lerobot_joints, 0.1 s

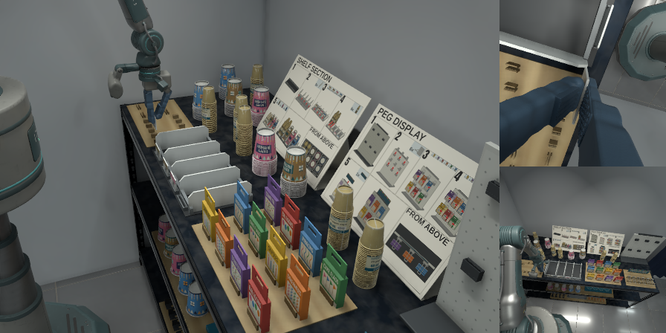R joints -14 50 111 0 19 -77, 512 124 107, -1 0 -100, -100 -2 1, 2. Torso joints 368. Base. Camera 255 -1256 746, 34 79 -51, 92 -38 2
{"j1.pos": -14.4, "j2.pos": 50.2, "j3.pos": 111.0, "j4.pos": 0.1, "j5.pos": 19.0, "j6.pos": -76.7, "grip.pos": 2, "t1.pos": 367.8, "forward.pos": 0.0, "left.pos": 0.0, "turn_left.pos": 0.0}

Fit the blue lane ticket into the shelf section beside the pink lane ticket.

{"j1.pos": -7.1, "j2.pos": 49.6, "j3.pos": 113.2, "j4.pos": -1.4, "j5.pos": 17.8, "j6.pos": -82.5, "grip.pos": 0, "t1.pos": 367.8, "forward.pos": -0.2, "left.pos": 0.1, "turn_left.pos": 0.0}
